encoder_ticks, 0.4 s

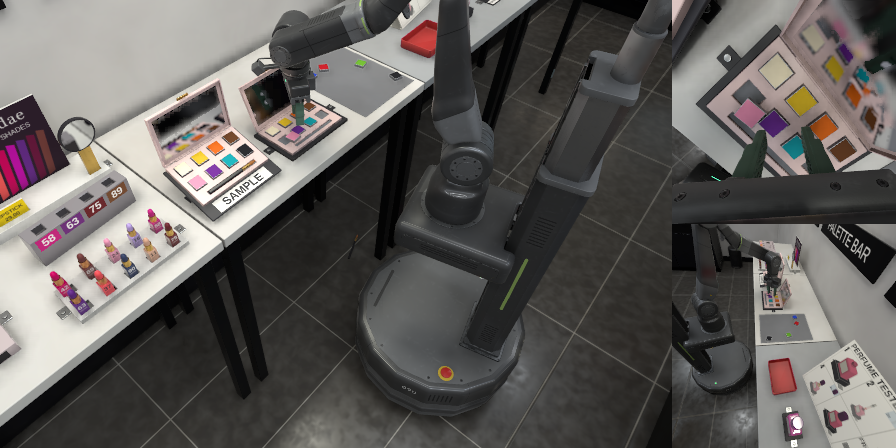R joints -14 24 93 0 63 -27, 490 40 914, 0 0 -100, 65 -76 0, 38. Torso joints 353. Camera -49 921 1708, 28 -58 -77, -89 -45 1
1888,2321,3108,2046,2764,1745,38,353

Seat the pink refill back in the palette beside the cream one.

1850,2320,3111,2050,2763,1597,38,353
